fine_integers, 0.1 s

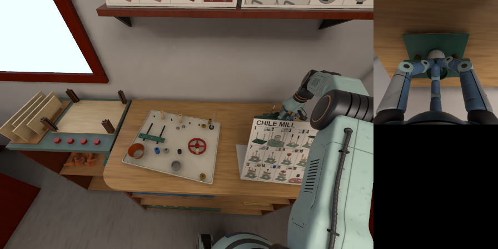R 614 -280 95, 7 3 -100, 45 89 6, 1, tips 0 -12 145, 12 4 143, 1 -1 137. Base. Camera 45 214 701, 63 3 -77, 5 -100 0
61417,-28038,9483,7085,30019,684,130,0,-1236,14470,1177,404,14306,89,-72,13723,0,0,0

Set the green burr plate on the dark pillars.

61744,-27893,9443,7057,29987,688,0,0,-737,14220,630,347,14052,-212,114,14109,-4,13,0
